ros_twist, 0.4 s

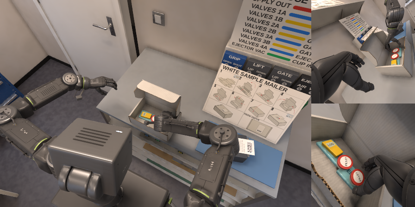R 498 63 876, 0 0 -100, 98 19 0, 58, tips 12 4 104, 17 75 106, 4 75 105, -11 75 102, -23 74 92. L 475 366 1024, 28 -32 -90, -60 68 -43, 58, tips 13 -4 105, 18 -75 105, 3 -75 105, -11 -75 102, -23 -76 91. Base. Camera 49 -161 1838, 47 28 -84, 45 -89 -5

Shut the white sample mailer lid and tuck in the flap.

right_twist: {linear: {x: -0.131, y: -0.098, z: 0.111}, angular: {x: 0.01, y: -0.01, z: 0.02}}
right_gripper: {position: 0.058}
right_thumb: {thumb_x: 0.000, thumb_y: 0.000, thumb_z: 0.000}
right_index: {index_x: 0.000, index_y: 0.000, index_z: 0.000}
right_middle: {middle_x: 0.000, middle_y: 0.000, middle_z: 0.000}
right_ring: {ring_x: 0.000, ring_y: 0.000, ring_z: 0.000}
right_little: {little_x: 0.000, little_y: 0.000, little_z: 0.000}
left_twist: {linear: {x: 0.000, y: 0.000, z: 0.000}, angular: {x: 0.00, y: 0.00, z: 0.00}}
left_gripper: {position: 0.058}
left_thumb: {thumb_x: 0.000, thumb_y: 0.000, thumb_z: 0.000}
left_index: {index_x: 0.000, index_y: 0.000, index_z: 0.000}
left_middle: {middle_x: 0.000, middle_y: 0.000, middle_z: 0.000}
left_ring: {ring_x: 0.000, ring_y: 0.000, ring_z: 0.000}
left_little: {little_x: 0.000, little_y: 0.000, little_z: 0.000}
cmd_vel: {linear: {x: 0.000, y: 0.000}, angular: {z: 0.000}}
